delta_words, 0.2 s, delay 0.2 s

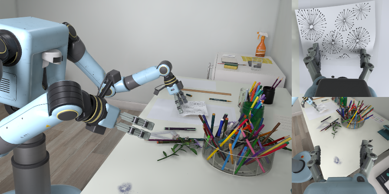R -19 327 722, 59 49 64, 74 -2 -67, 104. L 217 540 1419, 47 88 -5, -21 5 -98, 104. Camera 549, 2 33 95, 100 -5 0

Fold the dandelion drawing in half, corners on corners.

R right 1 L up 30 away 1 tipaway 0
